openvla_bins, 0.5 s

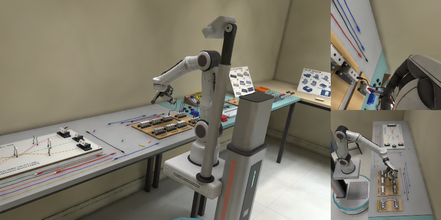R 49 -52 2194, 62 53 58, -48 -34 81, 0, tips 25 55 155, 26 76 157, 9 64 89, -14 61 79, -31 60 72. Base. Camera 785, 12 -94 -31

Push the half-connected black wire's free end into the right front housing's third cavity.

182 161 129 157 119 80 0 128 128 128 128 128 128 128 128 128 128 128 128 128 128 128 128 128 128
